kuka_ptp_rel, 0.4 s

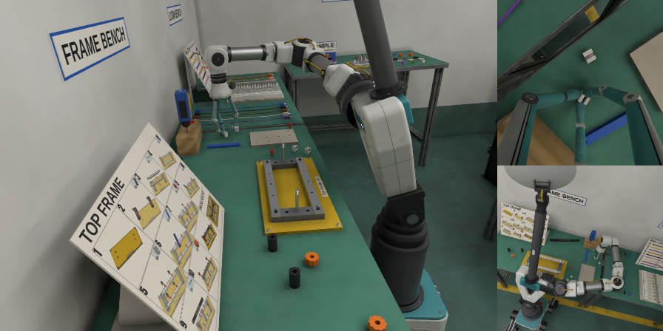R joints 141 69 -116 92 -79 94 79, 585 -402 12, 0 0 -100, -52 86 0, 5, tips 0 -5 199, 10 6 199, -9 6 199. Torso joints 130. Base. Camera 344 847 510, 11 -88 -46, -99 -9 -7

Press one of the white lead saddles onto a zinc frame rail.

PTP_REL {A1 0.62, A2 -0.21, A3 0.61, A4 -0.30, A5 0.32, A6 1.20, A7 0.02}
GRIP(0.0)
